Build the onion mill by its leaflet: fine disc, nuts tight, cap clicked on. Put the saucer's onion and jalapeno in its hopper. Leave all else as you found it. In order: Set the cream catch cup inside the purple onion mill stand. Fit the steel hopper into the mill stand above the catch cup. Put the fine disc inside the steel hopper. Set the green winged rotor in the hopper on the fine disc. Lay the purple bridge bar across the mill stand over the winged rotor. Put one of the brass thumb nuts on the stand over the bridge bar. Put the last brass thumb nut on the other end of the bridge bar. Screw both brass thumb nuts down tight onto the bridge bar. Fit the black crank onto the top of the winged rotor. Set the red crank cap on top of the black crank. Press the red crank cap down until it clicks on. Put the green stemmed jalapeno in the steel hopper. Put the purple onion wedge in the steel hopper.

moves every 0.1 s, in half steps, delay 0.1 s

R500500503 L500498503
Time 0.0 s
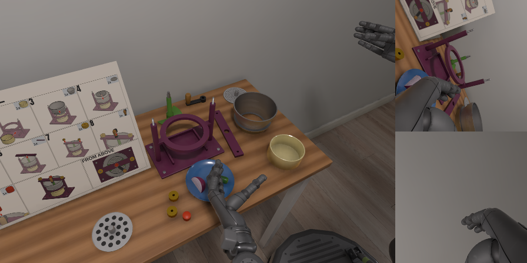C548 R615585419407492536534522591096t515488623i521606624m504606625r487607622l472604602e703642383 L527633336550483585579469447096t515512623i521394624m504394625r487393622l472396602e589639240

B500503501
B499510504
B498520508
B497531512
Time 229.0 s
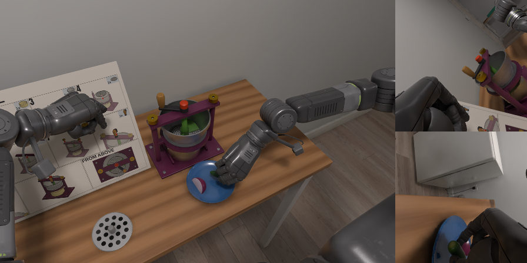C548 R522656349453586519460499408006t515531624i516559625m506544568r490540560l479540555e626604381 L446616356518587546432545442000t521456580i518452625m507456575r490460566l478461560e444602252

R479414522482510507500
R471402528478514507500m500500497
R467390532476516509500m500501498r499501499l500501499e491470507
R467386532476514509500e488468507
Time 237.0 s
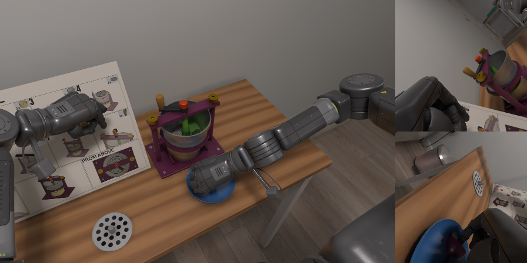C548 R507662345472586542417500445011t515528624i516563625m506544574r490540566l479539560e607608378 L446616356518587546432545442000t521456580i518452625m507456575r490460566l478461560e444602252

Rt500505498i500496498m500500498r500500499l500500499
Rt501507498i501494498m500500497r500500497l500500497
Rt501508498i501493498m500500497
R504494499i501493498m500500497r500500497l501500497
R504486499m500500497r500500497
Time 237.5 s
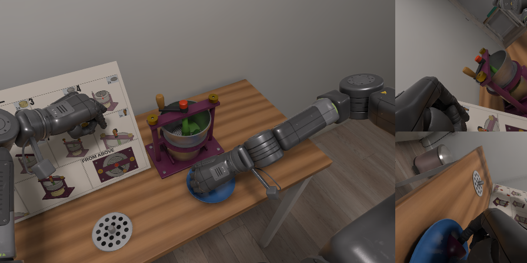C548 R507662345472586542417499445009t515529624i516562625m506544572r490540563l479539557e607608378 L445616356518587546432545442000t521456580i518452625m507456575r490460566l478461560e444602252

R502474499i501493498m500500497r500500497l501501498
R500464500m500500497r500500497l500500498
R500456500m500500497l500500498
R503452500497502500500t500508498m500500497r500501498l500501498
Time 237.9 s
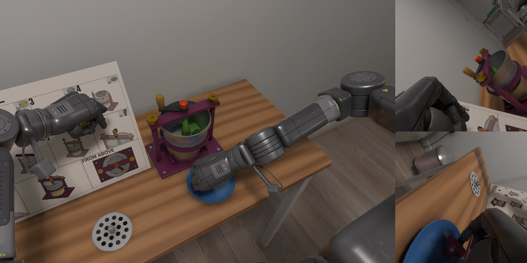C548 R507658345472586542416499445009t515529624i516562625m507544568r490540560l479540554e606606379 L446616356518587546432545442000t521456580i518452625m507456575r490460566l478461560e444602252

R502446503492502499500e499460511
R502436506486504498500m500500497r499501498l500501499e501452514
R501424507483506498500e503448513
R501416507480508498500e504448512
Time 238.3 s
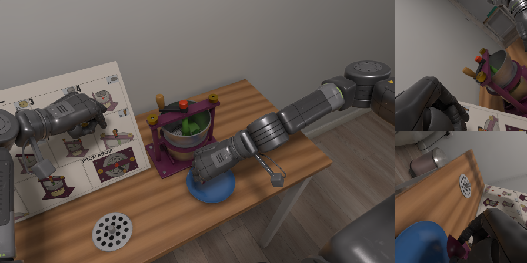C548 R507648346473588538416497446008t515530624i516562625m507544565r490541558l479541552e606599381 L446616356518587547432545442000t521456580i518452625m507456575r490460566l478461560e444602252

R499406508479508499500r500502499l500501499
R500406510479506499500
R500404513478506497500
R497406518476508499500
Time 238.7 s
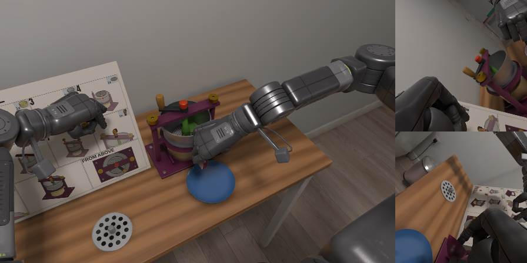C548 R506632347475593527413491451008t515530624i515562625m507544563r490543556l478542551e608589383 L446616356518587546432545442000t521456580i518452625m507456575r490460566l478461560e444602252

R494408531473510498500
R491408546470510498500
R484414564468510498500
R478428579466512496500
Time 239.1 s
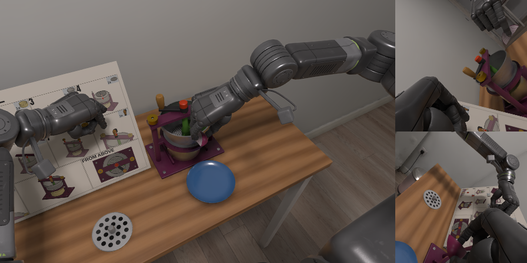C548 R505614352478597512410485458008t515530624i515562625m507544563r490543556l478542551e609582384 L446616356518587547432545442000t521456580i518452625m507456575r490460566l478461560e444602252

R475450594466512496500
R471474608468512498500
R468498617468510498500e463518492
R468516623468510498500
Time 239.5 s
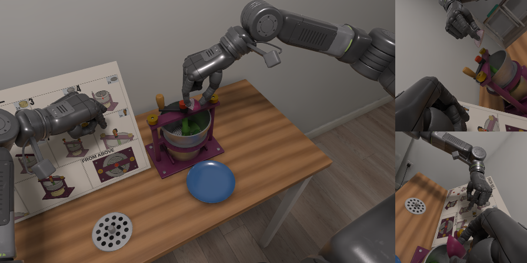C548 R500604368480598492407479469008t515530624i515562625m507544563r490543556l478542551e606582383 L446616356518587546432545442000t521456580i518452625m507456575r490460566l478461560e444602252

R470522613472510500500
R473526598476510499500t502507499
R481526569483508498500
R492526537
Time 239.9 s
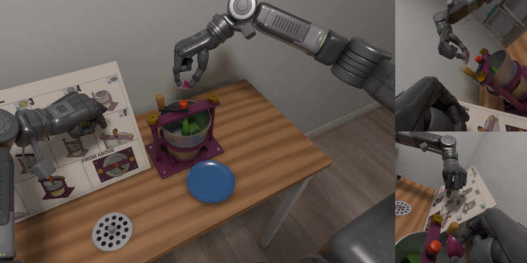C548 R494608389480594474405475479008t515530624i515562625m507544563r490543556l478542551e595586380 L445616356518587546432545442000t521456580i518452625m507456575r490460566l478461560e444602252

R498526514497502500500
R501522502
R502514496
R502506496
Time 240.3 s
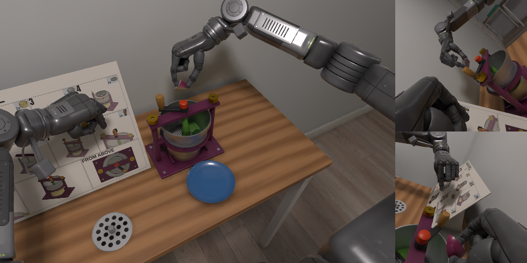C548 R492613394481593470405475482008t516530624i516562625m507544563r490543556l478542551e590588378 L446616356518587547432545442000t521456580i518452625m507456575r490460566l478461560e444602252

hold
hold
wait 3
R504496499t500507498
hold
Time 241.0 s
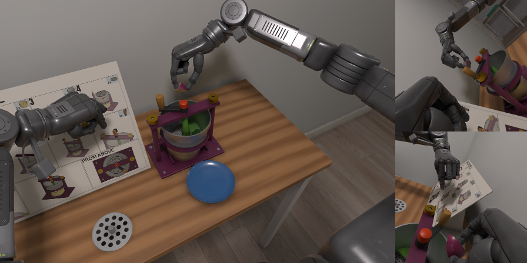C548 R492614394481593470405475482008t516530624i515562625m507544563r490543556l478542551e591588378 L446616356518587546432545442000t521456580i518452625m507456575r490460566l478461560e444602252

hold
hold
R503498498 Lt500500502i499497501
Lt499502518i499483504m499499511
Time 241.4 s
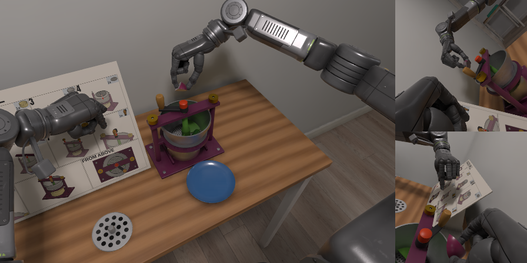C548 R492614394481593470405475482008t515530624i515562625m507544563r490543556l478542551e591588379 L446616356518587546432545442000t521456580i518452625m507456575r490460566l478461560e444602252

Lt497519538i501467504m498487533
Lt495542539i502453499m499459546
Lt495551522i505460496m501446536l501500500
Li506474495m502454514
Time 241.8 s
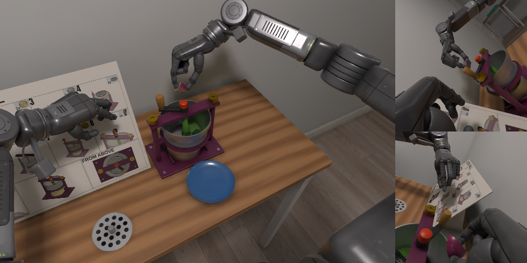C548 R492614393481593470405475482008t515530624i515562625m507544563r490543556l478542551e591588379 L446616356518587546432545442049t517485623i518412628m505430619r490460566l478461560e444602252

Lm501475501
Lt500506499
Lm500496500
hold
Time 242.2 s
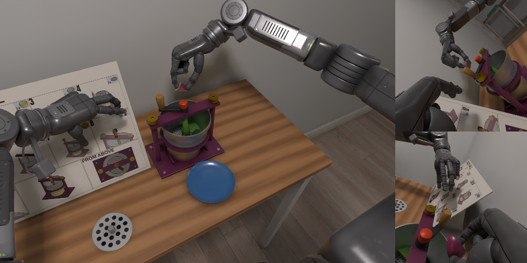C548 R492614393481593470405475482008t515530624i515562625m507544563r490543556l478542551e591588379 L446616356518587546432545442096t515511623i523396625m506395625r490460566l479461560e444602252

hold
R512494503 L515492506496500501500t500495501i500505500m500506500
R523490507 L531488513492498503500t500490501i500511500m500512500
R545482515 L561478528484498505500t500487501m500512500
R560474521e548492515 L586472537476496509500t500488500i500506499m500512500
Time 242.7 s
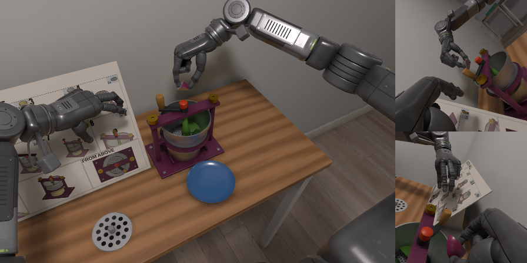C548 R494613394481593470405475482008t515530624i515562625m507544563r490543556l478542551e592588379 L449615358517588544432543440084t515504624i523406627m506402625r490460566l479461560e444601253

R571470525e555488518 L607464548470496511500t500488500i500507500m500512500
R571470525e557488514 L615464551469494512500t500488500i500512500m500512500
R555478518 L616464553468494511500t500488500m500512500
R537484511 L615462554468494511500t500489500i500510500m500512500
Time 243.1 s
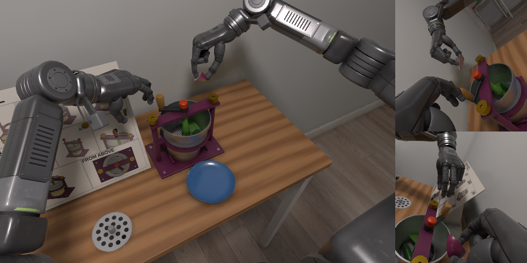C548 R507608399480593470405475483008t515530624i515562625m507544563r490543556l478542551e603587382 L468610366510596526432525431056t515488625i523417626m506418626r490460566l479461560e444596264

R517492505 L610464551468494511500t500491500i500512500m500511500
L604468547470494511500t500497500i500505500m500505500e541444606
L586480537476496509500t500498500i500505500m500503500
L560492527485496507500t500501500i500502500
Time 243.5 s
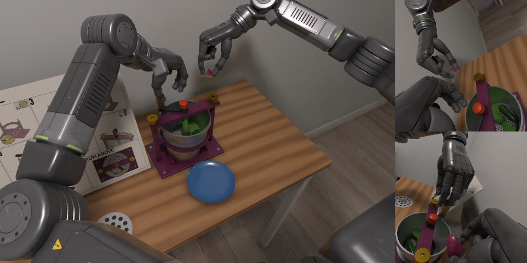C548 R510607400481593470405475482008t515530624i515562625m507544563r490543556l478542551e606586383 L488604375502600505433505426036t515479625i523427626m506429626r490460566l479461560e450586285

L531512513492498503500t500495499i500505499m500504499r500500499l500499499
L512522503t500498500i500501500m501500500r500499500
L503520498t500496500i500502500m500501500
Lt499500500i500499500m500498500r500500501l501500500
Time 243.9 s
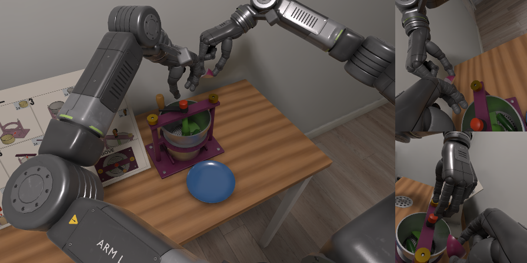C548 R510607400481593470405475482008t515530624i515562625m507544563r490543556l478542551e606586383 L494606378500600500434500425030t515477624i523431625m507431625r490460566l478461559e454584292

L500498497500500500500m500499500
R503496498 Lt500501500
hold
L500504500
L500512500
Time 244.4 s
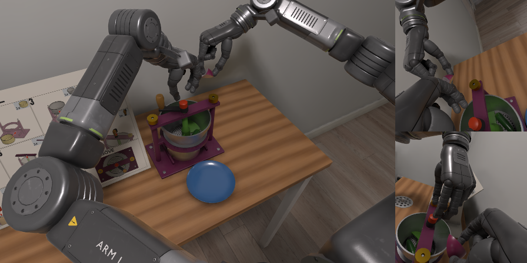C548 R510607400481593470405475482008t515530624i515562625m507544563r490543556l478542551e606586383 L494607378500600500434500425031t515476624i523430625m506430625r490460566l479461559e454584292

L499524498
L500532497
Rt499507498i501492498 L500536497t500495500i500504500m500505500
L500530497
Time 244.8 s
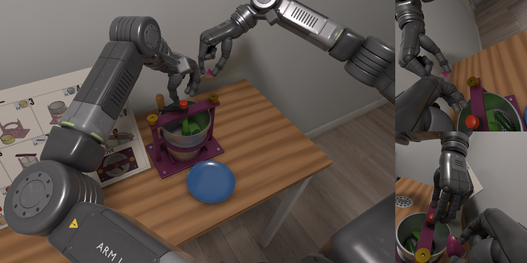C548 R510607400481593470405475482008t515530624i515562625m507544563r490543556l478542551e606586383 L493611378500600500434500425031t515476624i523430625m506430625r490460566l479461559e454587291

L500520497t500495500i500504500m500505500
L502508499t500496500i500505500m500505500
Lt500496500m500505500
Lt500496500i500505500m500505500
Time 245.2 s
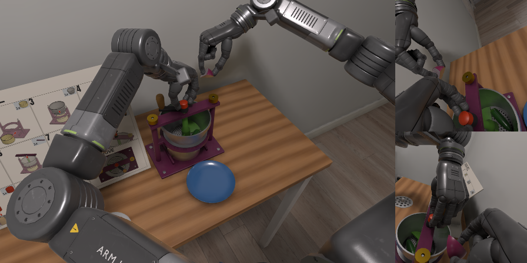C548 R510607400481593470405475482008t514530624i515562625m507544563r490543556l478542551e606586383 L493616378500600500434500425019t515471624i523435625m506437625r490460566l479461559e453589290

Lt500501500i500505500m500501500
Lt500496499i500501500m500502499r500500499
Lt501489497i499503499m500504498r500500497l500500498
Rt502508498 Lt501487496i499503498m500505498
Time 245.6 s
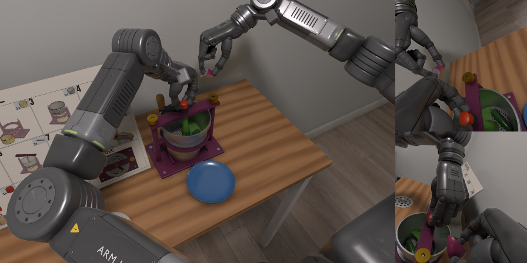C548 R510607400481593470405475482008t514530624i515562625m507544563r490543556l478542551e606586383 L493616378500600500434500425016t515471625i524439626m506440626r490460566l479461559e454589290

Lt501489497i499504498r500500497l501500497
L500498497t501489497i499506498m499506498r500500497
Lt500489497i499507498r500500497l501500498
Lt500488497r500500497l500500498
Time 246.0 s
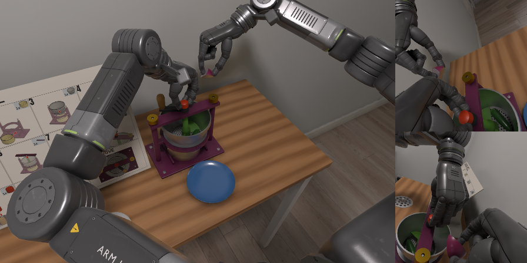C548 R510607400481593470405475482008t515530624i515562625m507544563r490543556l478542551e606586383 L493616378500600500434500425014t516468624i523438625m506440625r490460562l479461556e453589290

Lr500500497l500500498
Lm500506497l500500498
Lt501487496r500499497l500499498
Li499507498l500499498
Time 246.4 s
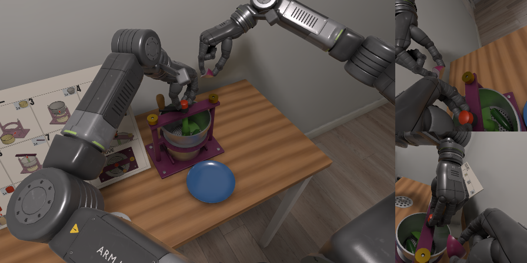C548 R510607400481593470405475482008t515530624i515562625m507544563r490543556l478542551e606586383 L493616378500600500434500425014t515468624i523438625m506441625r490460559l479460553e453589290

L500492497
L500486497m500506498r500499499l500499499
L502480499
L503480498
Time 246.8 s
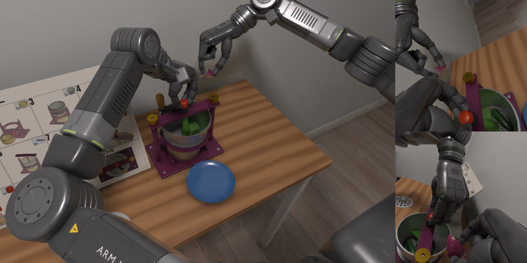C548 R510607400481593470405475482008t515530624i515562625m507544563r490543556l478542551e606586383 L493615377500600500434500425013t515468624i524438625m506440625r490459557l478459551e453589290

L503480498r499499499
L502482499t501485496i499508498m500507497
L502488499t501485495r500498499
hold
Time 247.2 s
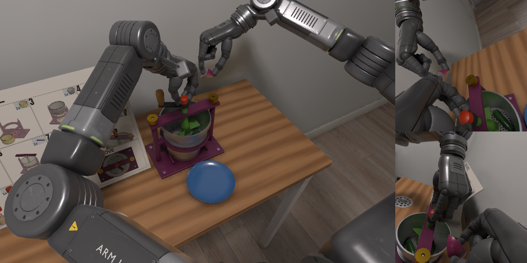C548 R510607400481593470405475482008t515530624i515562625m507544563r490543556l478542551e606586383 L493612378500600500434500425013t515468624i524438625m506440625r490458556l478459551e453587291

Lr500499500
hold
hold
hold
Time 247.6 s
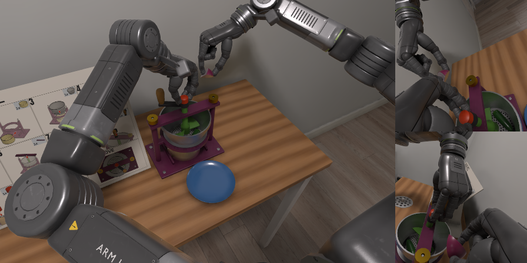C548 R510607400481593470405475482008t515530624i515562625m507544563r490543556l478542551e606586383 L493612378500600500434500425013t515468624i524438626m507440625r490457556l478459551e454587291

hold
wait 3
Lt502485495i498509497
hold
L502498499500498500500
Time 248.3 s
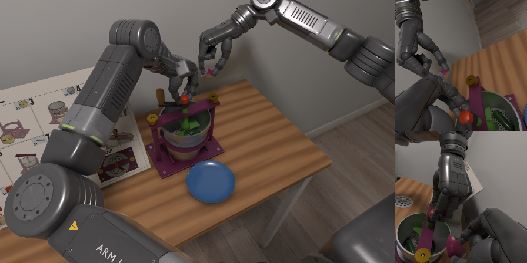C548 R510607400481593470405475482008t515530624i515562625m507544563r490543556l478542551e606586383 L493612378500600500434500425013t515468624i524438626m507440625r490457556l478459551e454587291

L502498499500492500500
L500500497500488500500
L500502497500484500500
L502506499500486500500
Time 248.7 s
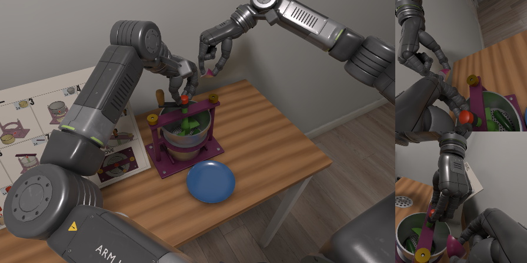C548 R510607400481593470405475482008t515530624i515562625m507544563r490543556l478542551e606586383 L493612378500600500437500422013t515468624i524438626m507440625r490457556l478459551e453587290

L502508499
L503510498
L500510497e499500498
L502510499
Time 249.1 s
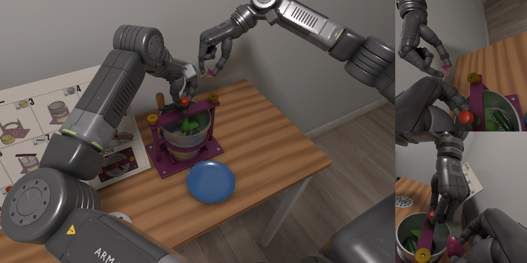C548 R510607400481593470405475482008t515530624i515562625m507544563r490543556l478542551e606586383 L493614377500600500442500418013t515468624i524438626m507440625r490457556l478459551e453588289

L502508499
L503506498
L500502497
hold
